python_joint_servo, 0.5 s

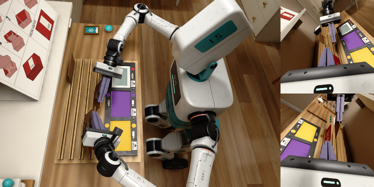R joints 90 42 -84 110 -79 37 -38, 484 49 142, 24 83 -51, 91 0 41, 2. L joints 121 68 -111 104 -32 49 -87, 497 155 209, 28 -84 -47, -87 -2 -49, 2. Torso joints 215. Base. Camera 400 493 1018, -10 -48 -87, -99 3 10
right.servo_j([1.572, 0.731, -1.458, 1.920, -1.386, 0.651, -0.671])
right.gripper.move(0.002)
left.servo_j([2.106, 1.193, -1.937, 1.813, -0.558, 0.853, -1.526])
left.gripper.move(0.002)
torso.move(0.215)
base.move(0.000, 0.000, 0.000)

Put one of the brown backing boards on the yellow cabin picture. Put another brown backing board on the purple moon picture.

right.servo_j([1.631, 0.825, -1.513, 2.301, -1.837, 0.629, -0.180])
right.gripper.move(0.000)
left.servo_j([2.154, 1.448, -1.990, 2.225, -0.823, 0.751, -1.314])
left.gripper.move(0.000)
